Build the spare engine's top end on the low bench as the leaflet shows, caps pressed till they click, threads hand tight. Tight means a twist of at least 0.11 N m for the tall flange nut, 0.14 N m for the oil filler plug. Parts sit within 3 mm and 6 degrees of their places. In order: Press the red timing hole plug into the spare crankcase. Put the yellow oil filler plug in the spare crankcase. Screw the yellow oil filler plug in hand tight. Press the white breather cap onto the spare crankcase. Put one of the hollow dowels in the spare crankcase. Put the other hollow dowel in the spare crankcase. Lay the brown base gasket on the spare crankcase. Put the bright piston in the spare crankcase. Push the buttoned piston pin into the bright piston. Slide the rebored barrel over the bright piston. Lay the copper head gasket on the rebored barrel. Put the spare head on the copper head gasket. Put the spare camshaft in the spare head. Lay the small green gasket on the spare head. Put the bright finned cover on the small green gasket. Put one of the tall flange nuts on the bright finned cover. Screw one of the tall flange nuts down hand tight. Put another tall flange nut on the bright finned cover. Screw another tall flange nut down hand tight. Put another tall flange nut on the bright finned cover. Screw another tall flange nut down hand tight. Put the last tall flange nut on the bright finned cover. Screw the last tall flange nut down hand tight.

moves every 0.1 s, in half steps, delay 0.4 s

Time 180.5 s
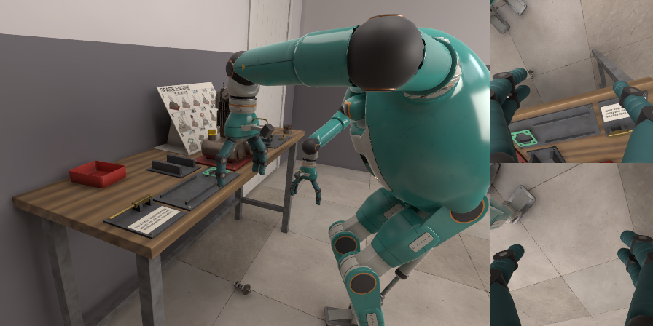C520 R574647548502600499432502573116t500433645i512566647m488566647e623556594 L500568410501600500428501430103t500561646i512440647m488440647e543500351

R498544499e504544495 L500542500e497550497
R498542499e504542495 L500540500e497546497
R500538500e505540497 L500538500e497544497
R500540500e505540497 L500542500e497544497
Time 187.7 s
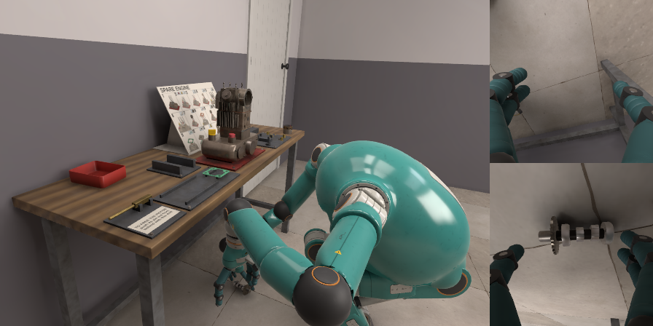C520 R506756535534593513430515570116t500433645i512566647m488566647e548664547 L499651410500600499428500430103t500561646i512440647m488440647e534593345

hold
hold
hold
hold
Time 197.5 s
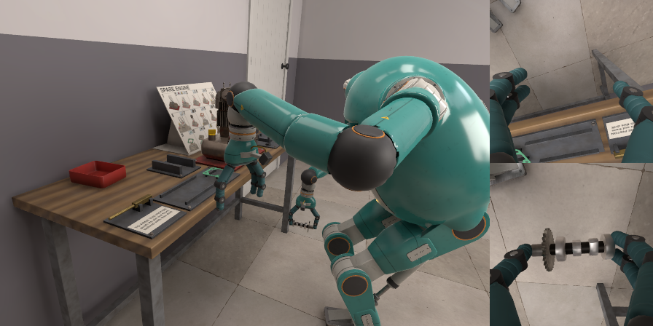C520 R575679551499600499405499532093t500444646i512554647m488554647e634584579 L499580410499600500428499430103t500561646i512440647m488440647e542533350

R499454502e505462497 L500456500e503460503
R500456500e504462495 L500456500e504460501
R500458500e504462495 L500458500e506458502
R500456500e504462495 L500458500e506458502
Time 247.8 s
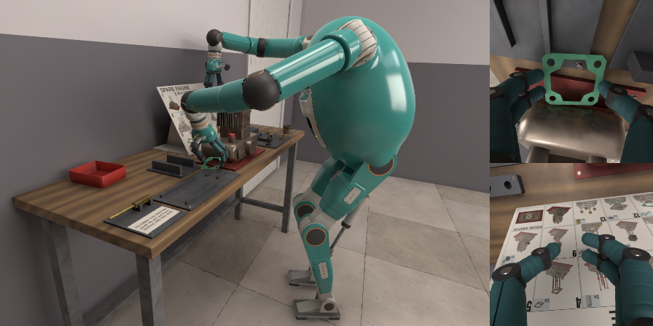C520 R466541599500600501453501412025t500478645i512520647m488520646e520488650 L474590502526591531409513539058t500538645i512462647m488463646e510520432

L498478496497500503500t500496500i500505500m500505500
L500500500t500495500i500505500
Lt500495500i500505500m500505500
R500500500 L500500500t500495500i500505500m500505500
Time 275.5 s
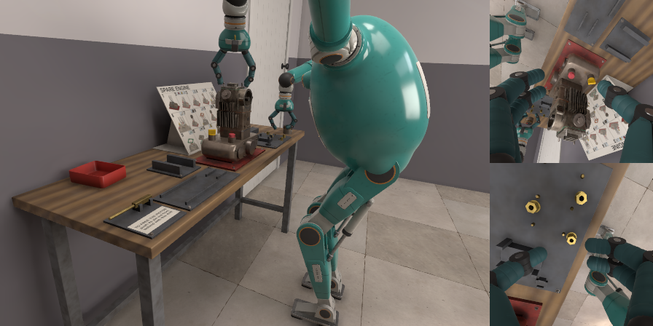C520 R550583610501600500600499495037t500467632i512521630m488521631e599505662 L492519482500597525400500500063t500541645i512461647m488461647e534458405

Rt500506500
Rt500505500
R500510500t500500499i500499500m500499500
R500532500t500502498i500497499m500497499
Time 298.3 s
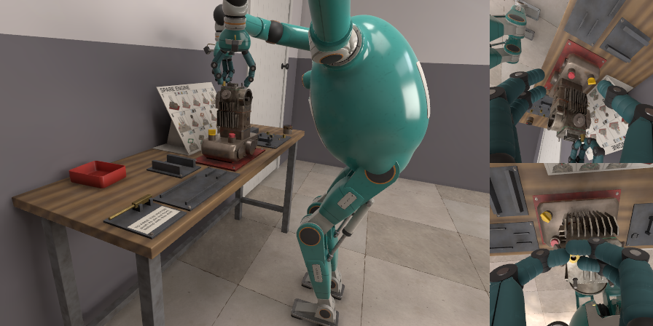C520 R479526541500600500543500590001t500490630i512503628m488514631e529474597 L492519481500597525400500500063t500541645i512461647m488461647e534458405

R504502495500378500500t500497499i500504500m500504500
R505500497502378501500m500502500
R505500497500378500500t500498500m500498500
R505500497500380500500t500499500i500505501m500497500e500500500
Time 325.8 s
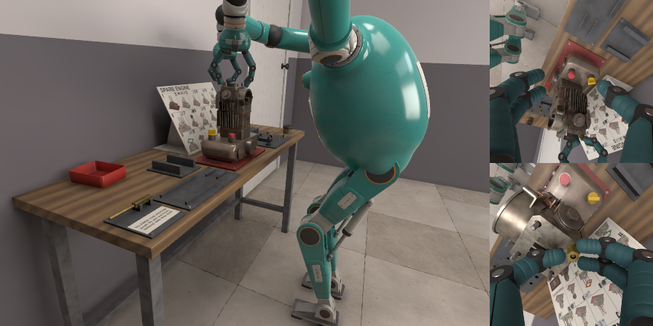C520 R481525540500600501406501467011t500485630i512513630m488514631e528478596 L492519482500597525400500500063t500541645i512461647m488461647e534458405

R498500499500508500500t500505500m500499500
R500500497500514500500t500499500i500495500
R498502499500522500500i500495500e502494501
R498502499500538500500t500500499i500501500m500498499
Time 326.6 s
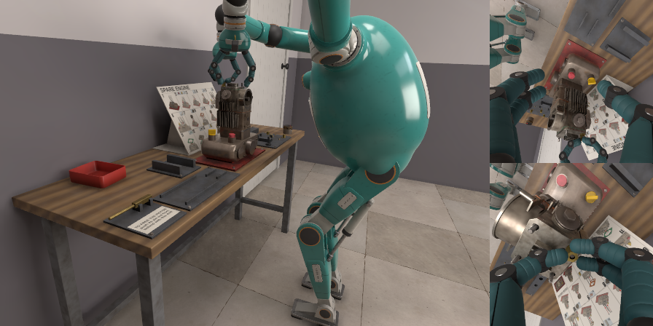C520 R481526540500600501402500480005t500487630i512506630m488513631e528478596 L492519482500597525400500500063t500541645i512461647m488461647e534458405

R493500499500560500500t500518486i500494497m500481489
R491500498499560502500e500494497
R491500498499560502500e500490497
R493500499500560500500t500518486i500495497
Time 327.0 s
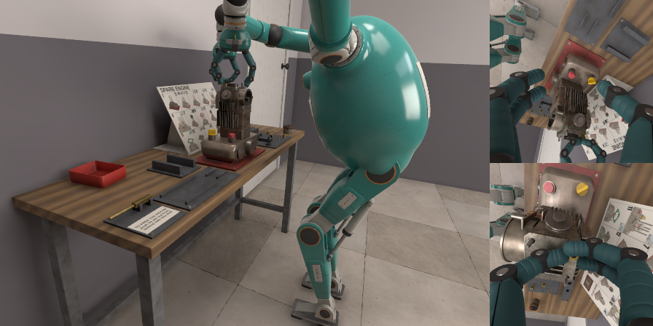C520 R481526540501600501403500523000t500489630i512499625m488513631e528478596 L492519482500597525400500500063t500541645i512461647m488461647e534458405

R492502501500560500500t500519486m500480488
R493502502502560501500i500494497
R493502502502556501500
R493502502500542500500
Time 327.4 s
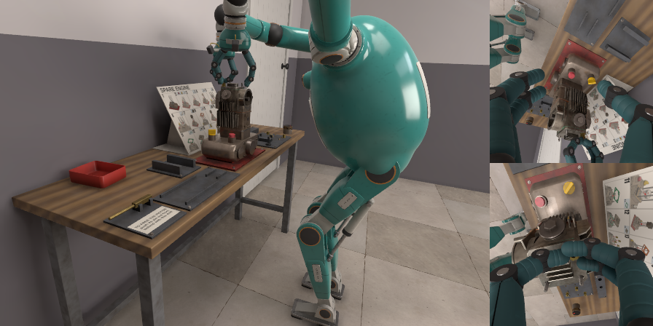C520 R480525540501600501425500567000t500490630i512498625m488513632e528477596 L492519482500597525400500500063t500541645i512461647m488461647e534458405

R498500499500496500500
hold
Ri500494496m500478486
R499502502
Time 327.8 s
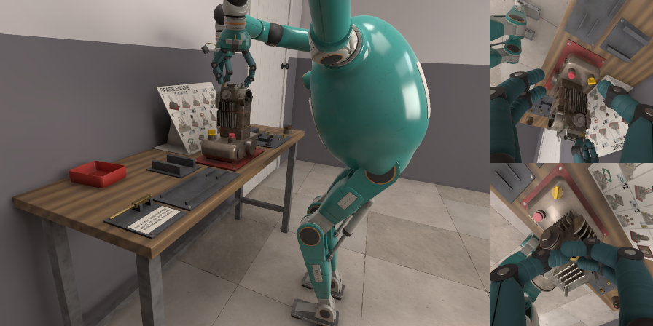C520 R480525540500600501456499590000t500490630i512498626m488514633e528477595 L492519482500597525400500500063t500541645i512461647m488461647e534458405

hold
hold
R496502502500510500500
R495504503500522500500
R493504505499530502500
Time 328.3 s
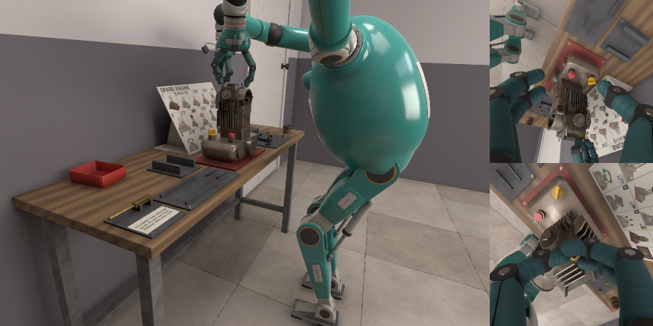C520 R480525540500600502449499586000t500491630i512498626m488514633e528477595 L492519482500597525400500500063t500541645i512461647m488461647e534458405

R493504505499532502500
R493504505500532500500
R495504506500532500500
R495504506500524500500
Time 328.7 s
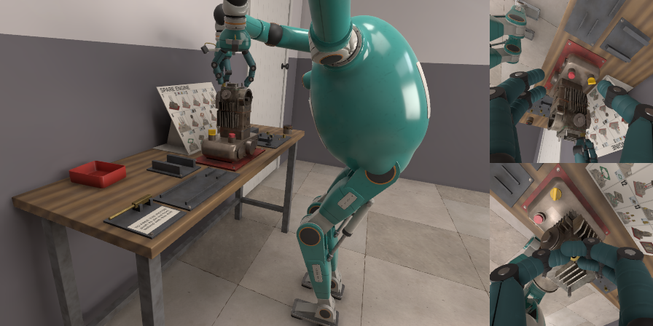C520 R480525540500600502457499590000t500491630i512498626m488514633e528477595 L492519481500597525400500500063t500541645i512461647m488461647e534458405

hold
hold
hold
Rt500518487m500477485
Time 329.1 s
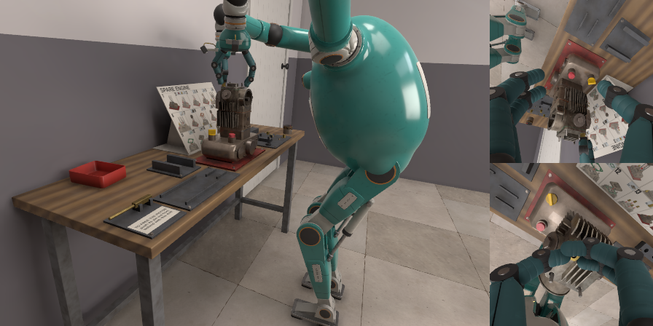C520 R479525540500600501478499598000t500491630i512498626m488514633e528477596 L492519481500597525400500500063t500541645i512461647m488461647e534458405

hold
hold
hold
R496504505500502500500
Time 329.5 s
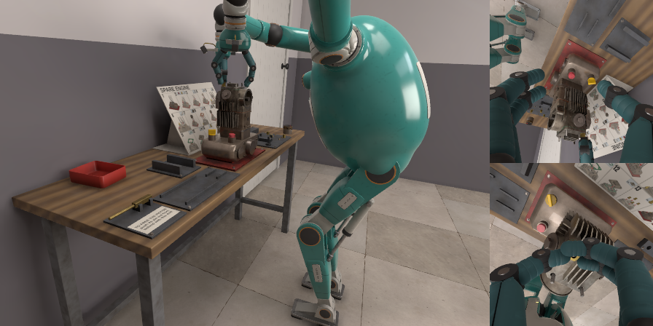C520 R479525540500600501480499598000t500491630i512498626m488514633e528477596 L492519481500597525400500500063t500541645i512461647m488461647e534458405

R496504505500504500500
R496504505500504500500
R496504505500504500500
R496504505500504500500
R496504505500506500500
hold
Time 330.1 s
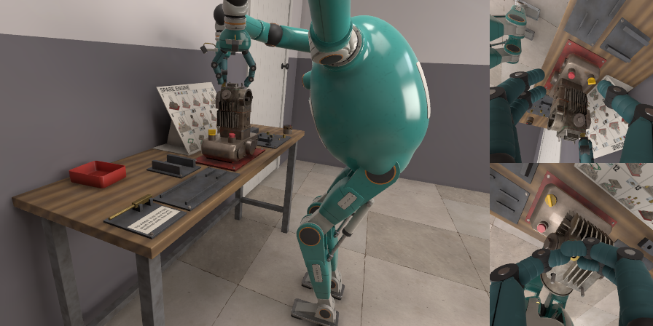C520 R479525540500600501481499598000t500491630i512498626m488514633e528477596 L492519481500597525400500500063t500541645i512461647m488461647e534458405

R496504505500504500500
R496504505500504500500
R496504505500504500500
R496504505500506500500
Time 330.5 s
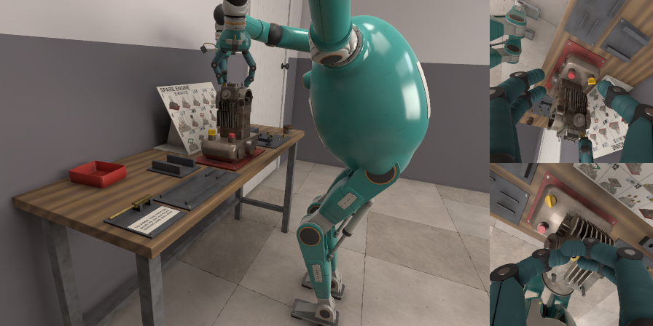C520 R479525540500600501484499599000t500491630i512498626m488514633e528477596 L492519481500597525400500500063t500541645i512461647m488461647e534458405

hold
R496504505500504500500
R496504505500504500500
R496504505500506500500
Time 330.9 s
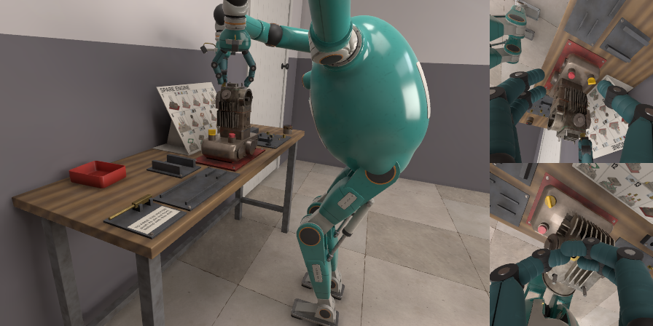C520 R479525540500600501486499599000t500491630i512498626m488514633e528477596 L492519481500597525400500500063t500541645i512461647m488461647e534458405

hold
hold
Rt500518488m500476484
hold
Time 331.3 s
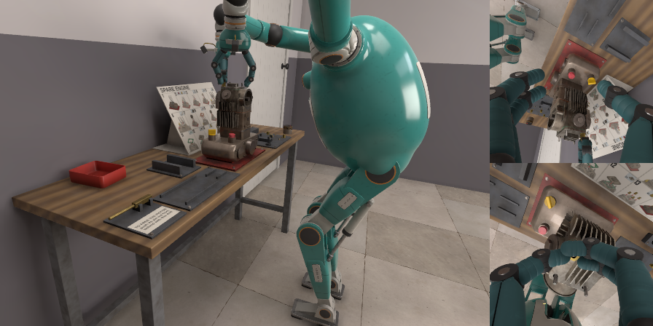C520 R479525540500600501488499599000t500491630i512498626m488514633e528477596 L492519481500597525400500500063t500541645i512461647m488461647e534458405

hold
hold
hold
R496504505501504498500
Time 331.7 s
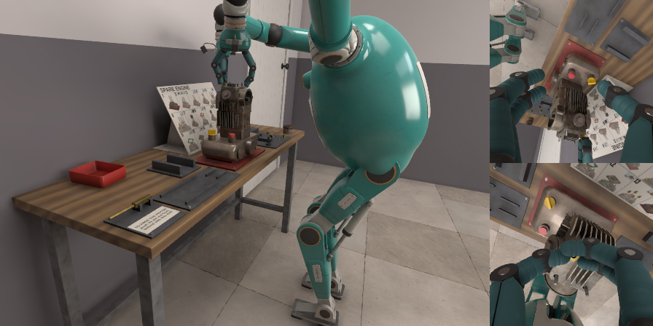C520 R479525540500600501490499599000t500491630i512498626m488514633e528477596 L492519481500597525400500500063t500541645i512461647m488461647e534458405

hold
R496504505500506500500
R496504505500506500500
R496504505500506500500e500492500
R496504505500506500500e502494504
R496504505500506500500
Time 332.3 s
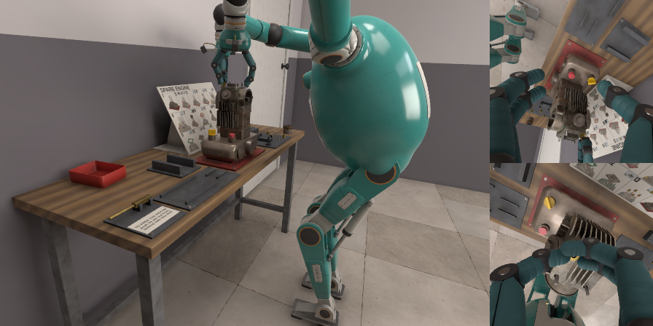C520 R479525540500600501491499600000t500491630i512498626m488514633e528477596 L492519481500597525400500500063t500541645i512461647m488461647e534458405

hold
R496504505502506501500
R496504505502506501500
R496504505500506500500
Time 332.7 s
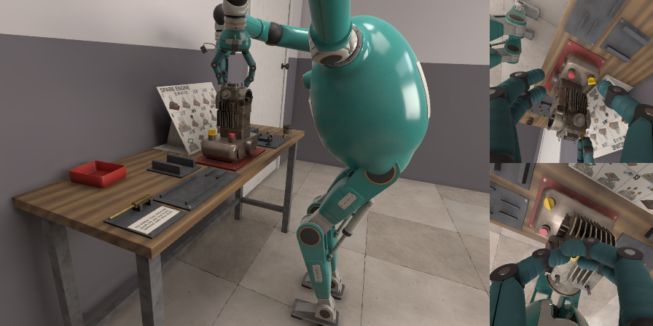C520 R479525540500600500495500600000t500491630i512498626m488514633e528476596 L492519481500597525400500500063t500541645i512461647m488461647e534459405

R496504505501506498500
R496504505501506498500m500476482
R496504505500506500500
R496504505500506500500
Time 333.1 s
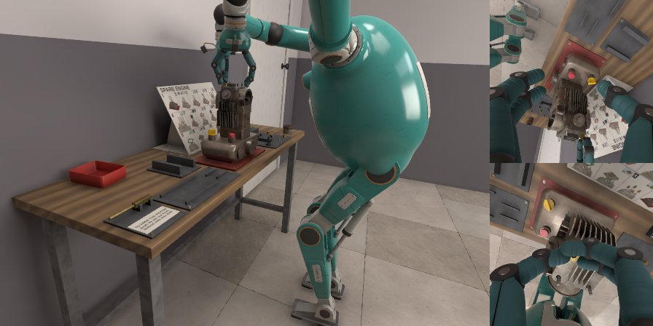C520 R479525540500600501497499600000t500491630i512498626m488514633e528476596 L492519481500597525400500500063t500541645i512461647m488461647e534459405

R496504505500506500500
hold
hold
hold
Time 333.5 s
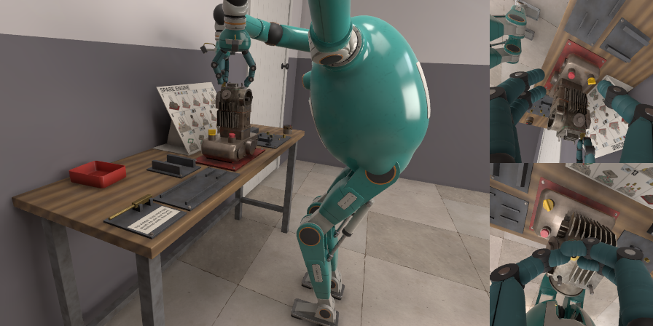C520 R479525540500600501501499600000t500491631i512498626m488514633e528476596 L492519481500597525400500500063t500541645i512461647m488461647e534459405

hold
hold
hold
hold
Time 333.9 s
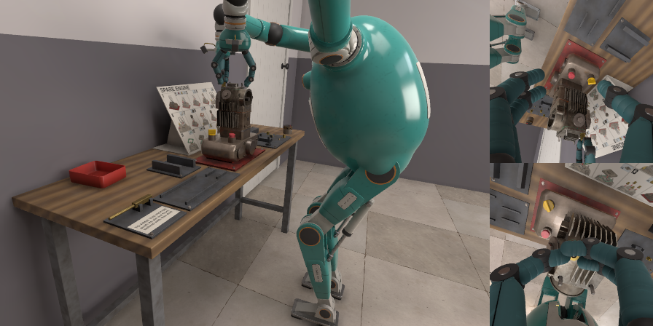C520 R479525540500600501502499600000t500491630i512498626m488514633e528476596 L492519481500597525400500500063t500541645i512461647m488461647e534458405

hold
R496504505500504500500
hold
R496504505501504498500t500517489
R496504505501506498500
hold
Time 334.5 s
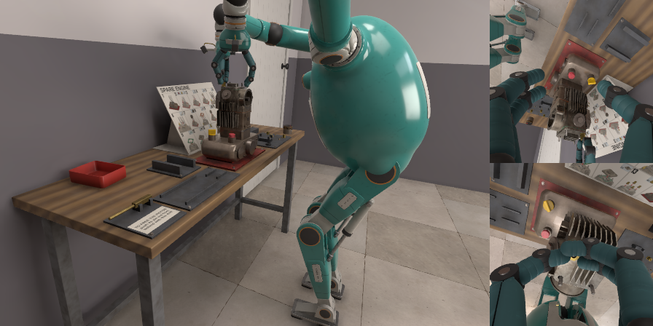C520 R479525540500600500503500600000t500491630i512498626m488514633e528476596 L492519481500597525400500500063t500541645i512461647m488461647e534458405

R496504505500506500500
hold
R496504505502504501500
R496504505502506501500
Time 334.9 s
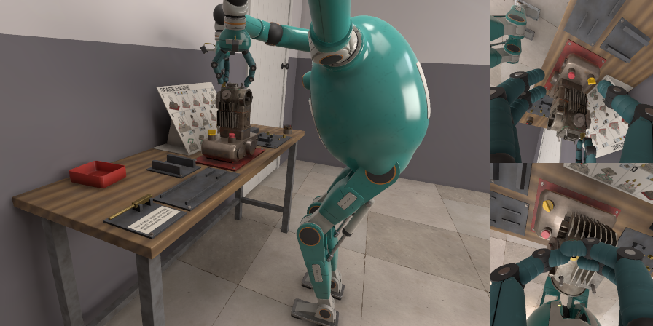C520 R479525540500600501506499600000t500491631i512498626m488514633e528476596 L492519481500597525400500500063t500541645i512461647m488461647e534459405

R496504505500506500500
R496504505500506500500
hold
R496504505501506498500
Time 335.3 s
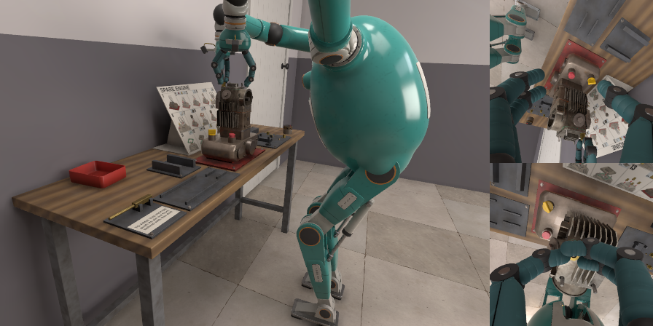C520 R479525540500600501508499600000t500491631i512498626m488514633e528476596 L492519481500597525400500500063t500541645i512461647m488461647e534458405

hold
R496504505500506500500
hold
hold
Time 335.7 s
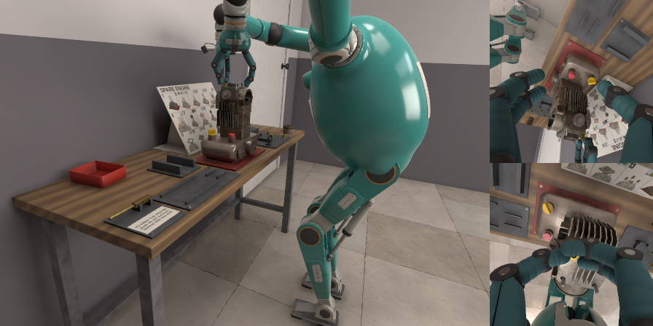C520 R479525541500600501511500599000t500490631i512498626m488514633e528476596 L492519481500597525400500500063t500541645i512461647m488461647e534459405

hold
hold
hold
hold
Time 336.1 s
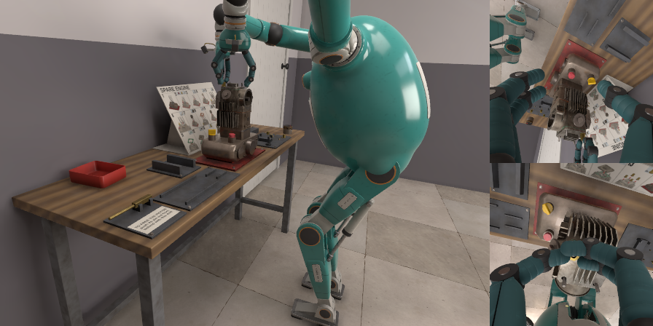C520 R479525541500600500513500599000t500490631i512497626m488514633e528476596 L492519481500597525400500500063t500541645i512461647m488461647e534459405

Rm500476481
hold
R498504506501504498500
hold
R496504505501506498500
R496504505502506501500
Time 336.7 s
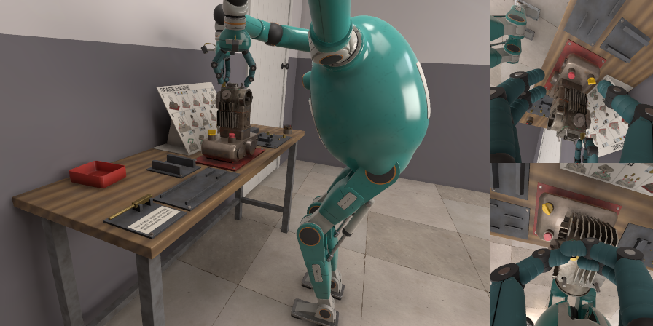C520 R479525541500600500513500599000t500490631i512497626m488514633e528476596 L492519481500597525400500500063t500541645i512461647m488461647e534459405

R498504506502506501500
hold
R498504506501504498500
R498504506500506500500
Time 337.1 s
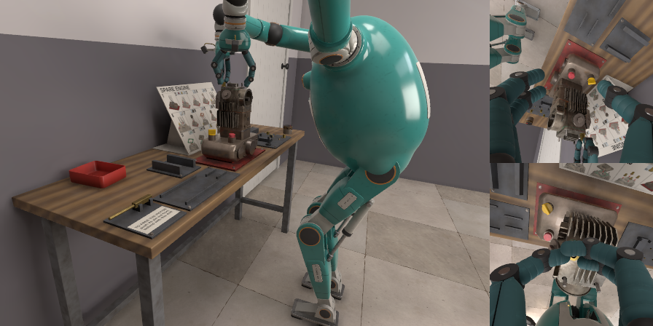C520 R479525541500600501516499599000t500490631i512497626m488514633e528476596 L492519481500597525400500500063t500541645i512461647m488461647e534458405

R498504506500506500500
R498504506501506498500
R498504506501506498500
hold
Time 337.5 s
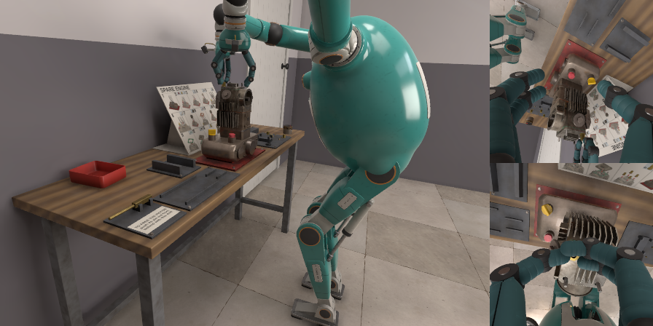C520 R479525541500600501518499598000t500490631i512497626m488514633e528476596 L492519481500597525400500500063t500541645i512461647m488461647e534459405

R498504506500506500500
hold
R498504506501506498500
R498504506501506498500
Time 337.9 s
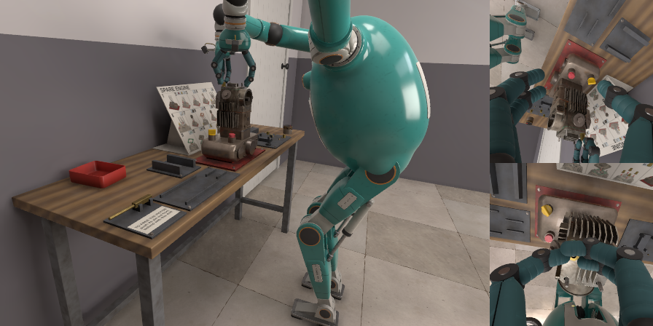C520 R479525541500600501521499598000t500490631i512497626m488514633e528476596 L492519481500597525400500500063t500541645i512461647m488461647e534459405

hold
hold
hold
hold
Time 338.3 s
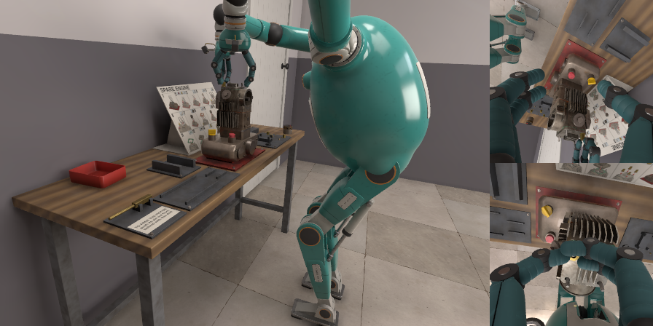C520 R479525541500600500523500597000t500490631i512497626m488514633e528476596 L492519481500597525400500500063t500541645i512461647m488461647e534458405

hold
Rt500517490m500475480
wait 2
R499504504502504501500
hold
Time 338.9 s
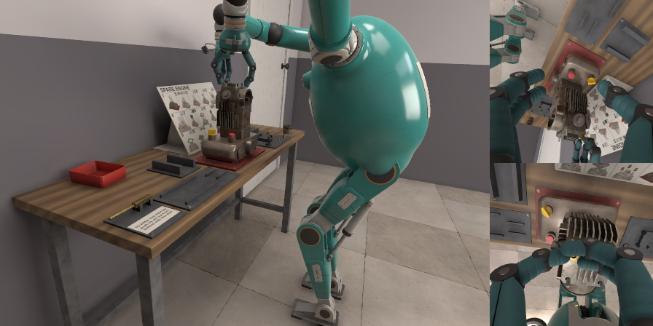C520 R479525541500600500524499597000t500490631i512497626m488514633e528476596 L492519481500597525400500500063t500541645i512461647m488461647e534458405

R498504506501504498500
R498504506501504498500
R498504506500504500500
R499504504500504500500
R499504504501506498500
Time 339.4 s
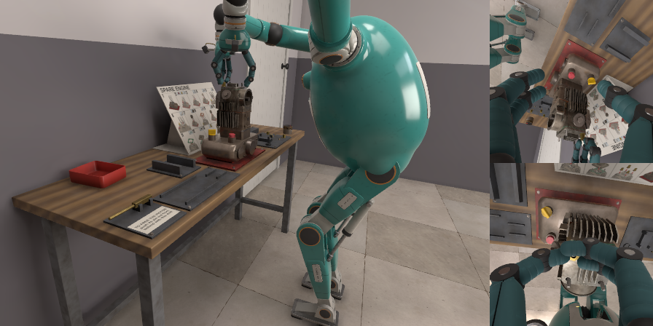C520 R479525541500600501526499597000t500490631i512497626m488514633e528476596 L492519481500597525400500500063t500541645i512461647m488461647e534458405

hold
R499506504501504498500
R499504504500504500500
R499504504500506500500
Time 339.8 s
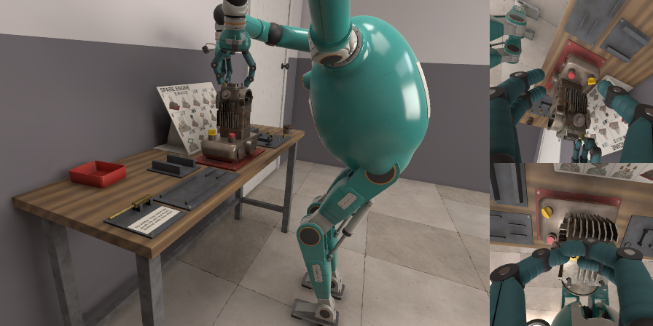C520 R479525541500600500528500596000t500490631i512497626m488514633e528476596 L492519481500597525400500500063t500541645i512461647m488461647e534459405

hold
R499504504501504498500
R499504504503504500500
R499504504503504500500
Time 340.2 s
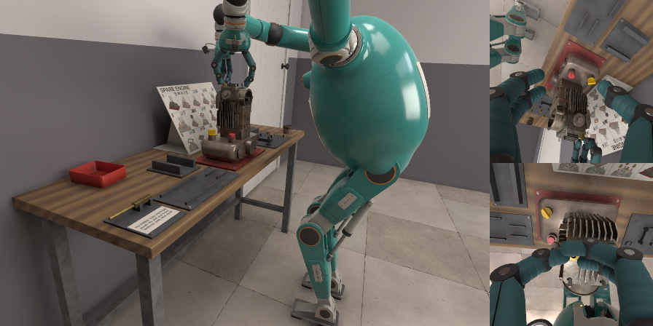C520 R479525541500600500530500595000t500490631i512497626m488514633e528476596 L492519481500597525400500500063t500541645i512461647m488461647e534458405

R499504504500504500500
hold
hold
hold
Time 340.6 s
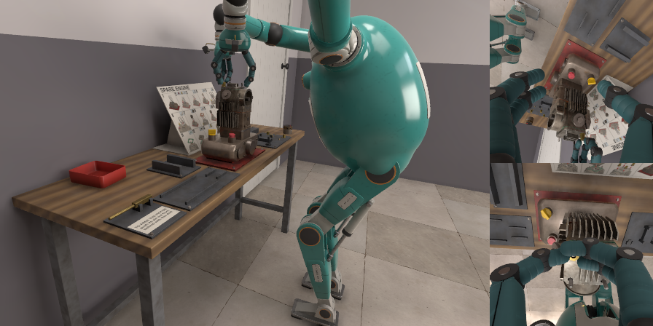C520 R479525541500600501532499595000t500490631i512497626m488514633e528476596 L492519481500597525400500500063t500541645i512461647m488461647e534459405

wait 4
R499504504501506498500
R499504504501510498500
R499504504501510498500
R499504504500510500500
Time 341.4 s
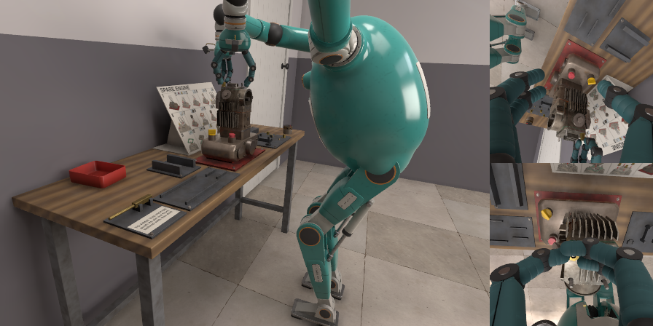C520 R479525541500600500533500594000t500490631i512497626m488514633e528476597 L492519481500597525400500500063t500541645i512461647m488461647e534458405

hold
hold
R499504504503502500500
hold
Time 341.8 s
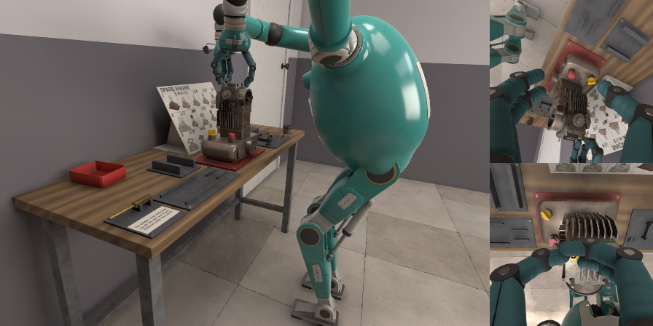C520 R479525541500600500538500593000t500490632i512497626m488514633e528476597 L492519481500597525400500500063t500541645i512461647m488461647e534458405

hold
hold
hold
R500500500500500500500
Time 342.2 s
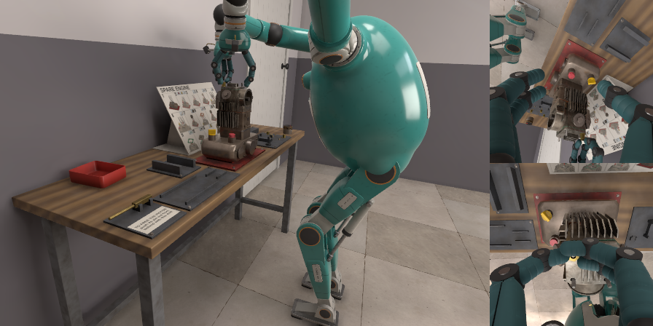C520 R479525541500600501539499592000t500490632i512497626m488514633e528476596 L492519481500597525400500500063t500541645i512461647m488461647e534458405

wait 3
R500502503t500516489m500479483
R499504504t500508496i500498498m500488493
R499502504t500499500i500501500m500500501
R499500504501500498500t500498500i500502500m500502500
R500494503501502498500t500497500i500503500m500504500
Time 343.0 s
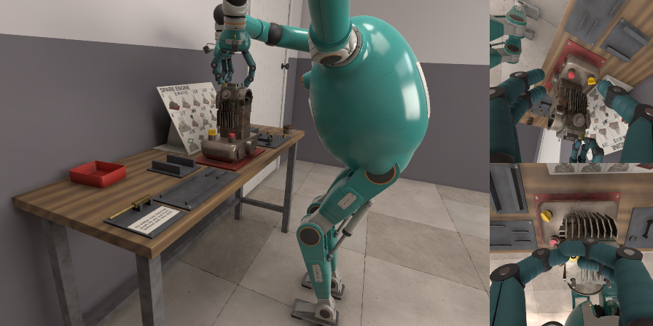C520 R479525541499600500539500592000t500490632i512497626m488514633e528476597 L492519481500597525400500500063t500541645i512461647m488461647e534459405

R503486505500500500500t500496500i500504500m500506500
R516470525500486500500t500492499i500513502m500507499
R532462549500464500500t500494498i500516503m500503498
R550474569500432500500t500497498i500514503m500499498
R561494580500404500500i500508502
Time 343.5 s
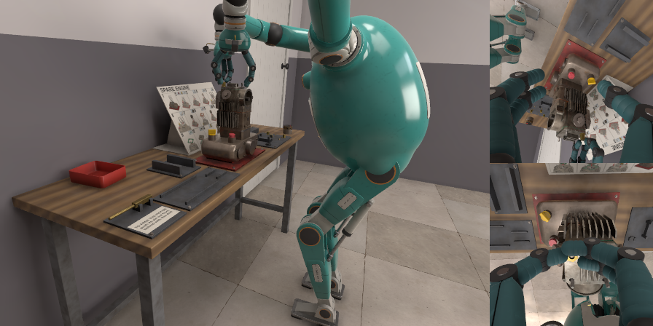C520 R479524542500600501540499592003t500487632i512499627m488516633e528476597 L491519482500597525400500500063t500541645i512461647m488461647e534459405

R566504584501392498500e542506598
R569506584501390498500i500502501e551490595
R567508582500388497500m500499500e556492589
R566512581500388497500
